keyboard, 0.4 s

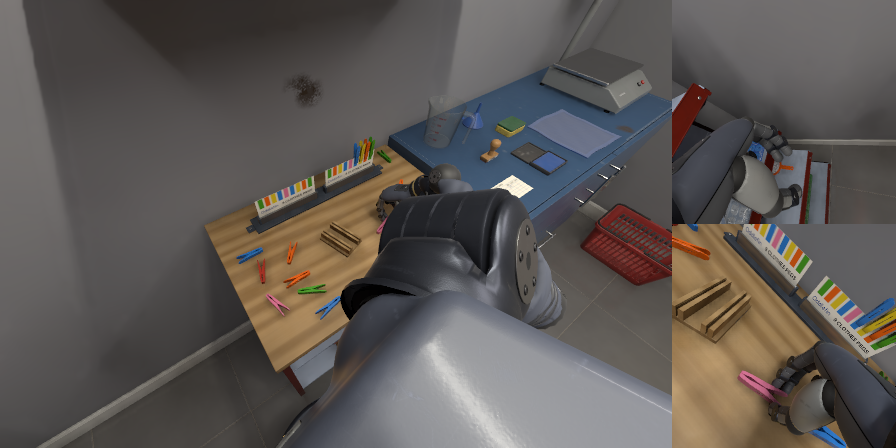R 156 647 534, -4 100 -6, -79 0 61, 16, tips 15 28 125, 24 58 126, 7 59 126, -10 40 66, -21 39 60. L -610 453 -108, 0 100 0, 93 0 -35, 36, tips 15 -21 124, 24 -72 125, 6 -73 125, -10 -40 66, -21 -39 60. Base. Head -58 52. Camera 664, 0 79 62, 100 0 0

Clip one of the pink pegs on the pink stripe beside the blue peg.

R> a3 r22 w3 x16 thumb 2 23 -10 index -3 -12 -5 middle -1 -11 -6 ring 0 0 -5 little 1 1 -5 L> x1
